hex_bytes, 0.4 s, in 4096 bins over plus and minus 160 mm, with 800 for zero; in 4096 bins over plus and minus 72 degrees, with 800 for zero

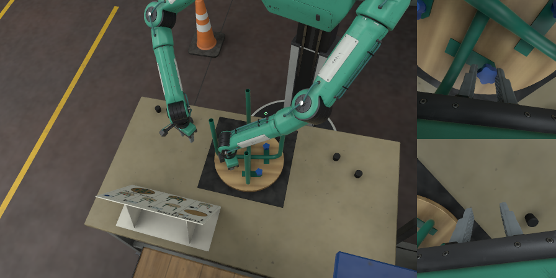R -250 1316 749, 1 100 0, -75 1 66, 43. L -67 1383 637, -1 100 2, 28 2 -96, 29. Base. Camera 1431, -10 87 48, 99 12 0

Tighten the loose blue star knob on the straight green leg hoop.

8008008008008008009CF7FF80B8007FD8017FC9F4800800800
